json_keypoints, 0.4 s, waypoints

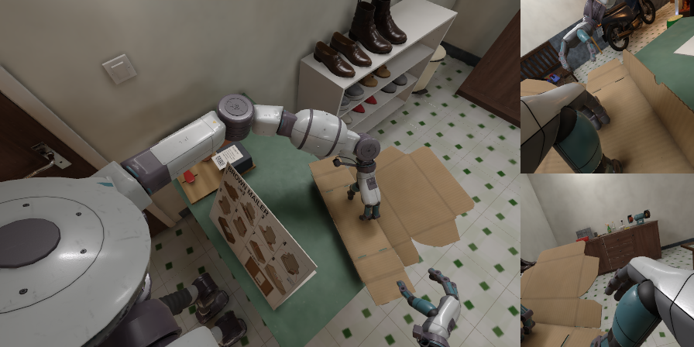R 708 -399 873, 39 67 -63, 91 -37 17, 80, tips 21 8 153, 30 108 155, 6 108 154. L 782 -111 824, -8 0 -100, 26 97 -2, 67, tips 21 -14 153, 30 -102 154, 6 -101 154. Base. Camera 308 -216 1735, 26 44 -86, 79 -61 -7
{"right": {"points": [661.0, -480.3, 948.8, 662.2, -381.1, 864.9, 753.2, -417.8, 882.0], "thumb": [21.1, 7.9, 153.1], "index": [30.2, 107.9, 154.7], "middle": [5.7, 107.9, 154.5]}, "left": {"points": [791.0, -111.0, 943.4, 792.8, -68.5, 823.1, 770.3, -152.5, 824.5], "thumb": [21.5, -14.1, 152.9], "index": [29.6, -102.0, 154.3], "middle": [6.0, -100.8, 154.4]}, "base": [0.0, 0.0, 0.000]}

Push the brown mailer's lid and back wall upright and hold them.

{"right": {"points": [711.7, -476.1, 916.0, 706.6, -367.7, 836.8, 814.3, -420.7, 849.3], "thumb": [21.1, -2.7, 153.2], "index": [30.2, 118.6, 154.7], "middle": [5.6, 118.9, 154.5]}, "left": {"points": [791.6, -110.9, 940.9, 793.3, -66.9, 820.8, 770.3, -152.6, 821.8], "thumb": [21.3, -13.9, 152.9], "index": [29.5, -101.5, 154.3], "middle": [6.0, -103.9, 154.4]}, "base": [0.1, 0.1, 0.000]}
